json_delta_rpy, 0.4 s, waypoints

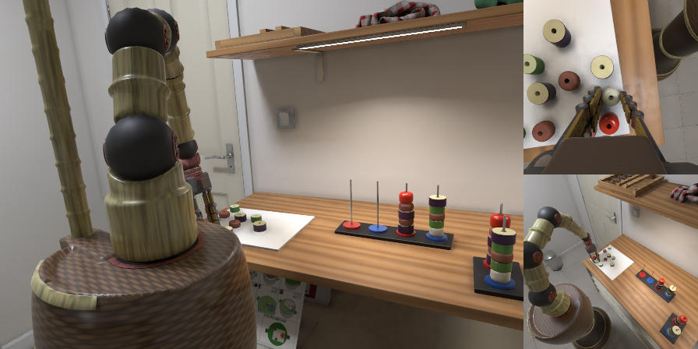R 437 335 38, 2 -26 -97, -100 -7 0, 38. Base. Camera -320 -594 482, 73 65 -23, 65 -76 -8

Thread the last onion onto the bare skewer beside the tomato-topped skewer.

{"arm": {"position": {"x": 0.0, "y": 0.0, "z": 6.0}, "rotation": {"roll": 0.1, "pitch": -0.1, "yaw": 0.0}, "grip": 0.27}, "base": {"forward": 0.4, "left": -0.7, "turn_left": 0.0}}
